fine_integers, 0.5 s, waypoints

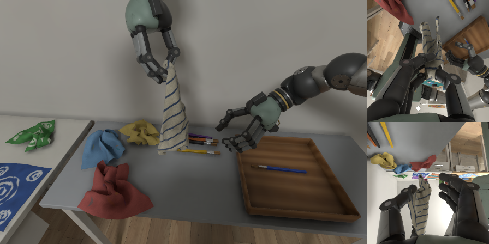R 494 -80 206, -27 78 -57, -94 -33 0, 46, tips 0 -33 145, 23 31 146, 0 31 147, -23 31 147. L 499 84 376, -34 -24 -91, 57 -82 0, 0, tips 0 5 145, 23 6 144, 0 -10 150, -23 4 144. Base. Camera 139 6 552, 75 7 -65, 9 -100 0
49350,-7954,20557,-19483,13832,10250,4614,0,-3282,14495,2303,3095,14629,0,3103,14656,-2303,3113,14668,49866,8384,37632,28177,8860,-6103,0,0,471,14459,2303,584,14366,0,-1020,14986,-2303,433,14404,0,0,0

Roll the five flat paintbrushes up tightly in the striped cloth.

49346,-7944,20561,-19485,13832,10248,4603,0,-3282,14523,2303,3061,14623,0,3069,14650,-2303,3136,14668,49866,8383,37636,28177,8857,-6103,0,0,-689,13836,2303,614,14349,0,539,14287,-2303,493,14372,-1,1,0
